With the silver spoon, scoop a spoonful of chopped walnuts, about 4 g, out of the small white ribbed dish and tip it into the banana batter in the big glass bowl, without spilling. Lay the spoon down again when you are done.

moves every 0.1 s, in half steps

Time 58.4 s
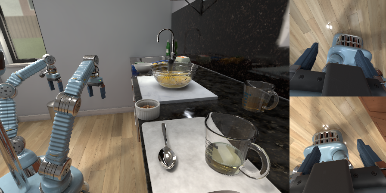C521 R418591477500600500590500457094e406572409 L327591521500600500590500456094e281572469

R499498498 L499498498
R499492498 L499492498
R499480498e501484502 L499480498e501484502
R499464498e500466500 L499466498e500466500
R499450498e499454503 L499450498e501454502
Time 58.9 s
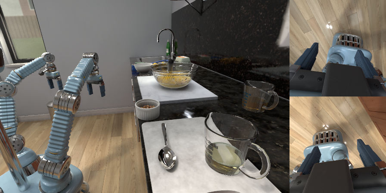C521 R418586477500600500590500457094e406569409 L327587521500600500590500456094e281569469

R499442498e499456510 L500440500e507456505
R500444500e499456507 L500444500e507456505
R499450498e500456504 L499450498e503456501
R499456498e500456500 L499456498e499456498
R499454498e500456500 L499454498e500456500
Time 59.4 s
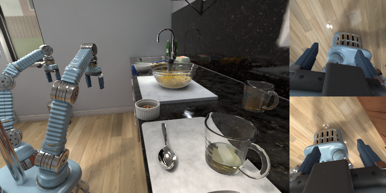C521 R418574477500600500590500457094e406558410 L327574521500600500590500456094e282557470

R499454498e500456500 L499454498e500456500
R499452498e501456502 L499452498e500456500
R499460498e503456496 L499460498e497456499
R499474498e502462492 L499474498e492462498
R499488498
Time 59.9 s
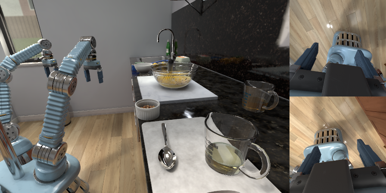C521 R418565477500600500590500457094e406547409 L327565521500600500590500456094e281546469

hold
hold
hold
hold
R513492470510516506500
R529486441519532510495
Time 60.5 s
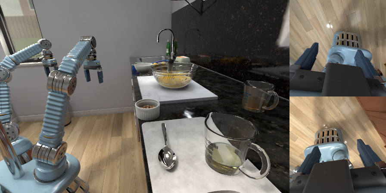C521 R418565476499600502589502454094e406546406 L327565522500600500590500456094e281546469

R543480412528544514500
R546480406531550515500
R553478398535554513497
R556476396535556513494
R558476395534556511500
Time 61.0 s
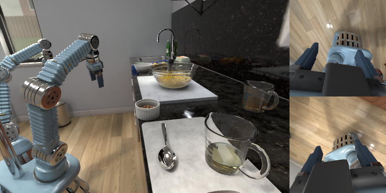C521 R431560452494595531560528425083e402546374 L327565521500600500590500456094e281546469

R560478394532556508497
R561480391531556506500
R561480391530556504500
R563480390529556502500
R563482387528556501494e452532438
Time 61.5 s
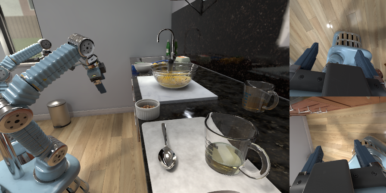C521 R447556425511583555517553417080e390553351 L327565521500600500590500456094e281546469

R563484387527554499500
R565484386526554497500
R564484385523554496500
R566484384522554495495
R567486381519556494500
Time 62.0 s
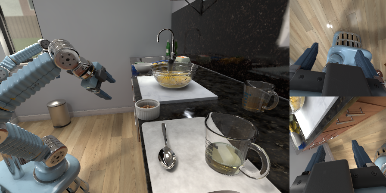C521 R463553396540569560481571432069e378559341 L327565521500600500590500456094e281546469

R567488381519556494497
R564490380518554492500e473506492
R566490379516554491497e481504495
R565492377514554492500e488498502
R563492378514554492497
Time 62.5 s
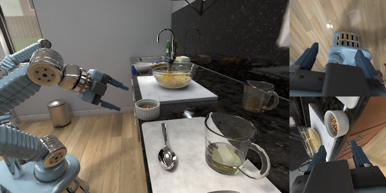C521 R480551366569557545459581459063e372561340 L327565521500600500590500456094e281546469

R564494376514554492500
R563494378512552493497
R560496385510550494500
R550496397509546495500
R539496417506536494500
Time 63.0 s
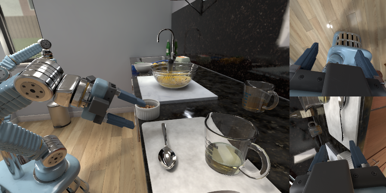C521 R495551336585550517451587489057e375557344 L327565521500600500590500456094e281546469

R531496440503526496500
R518496470501514497500
R507496492500506500500
hold
R498496501
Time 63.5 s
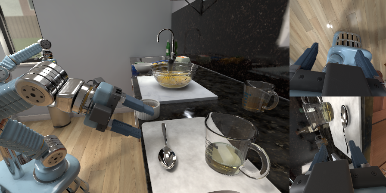C521 R499551328587549507452587496057e378556345 L327565521500600500590500456094e281546469

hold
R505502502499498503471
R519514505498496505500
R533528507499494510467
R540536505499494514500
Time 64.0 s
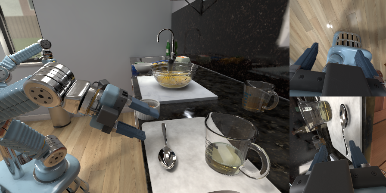C521 R502554328585552509448585494057e383556345 L327565521500600500590500456094e281546469

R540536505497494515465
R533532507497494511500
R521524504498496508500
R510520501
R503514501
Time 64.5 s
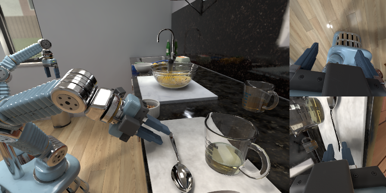C521 R510563329579560512441580491022e393557346 L327565521500600500590500456094e281546469

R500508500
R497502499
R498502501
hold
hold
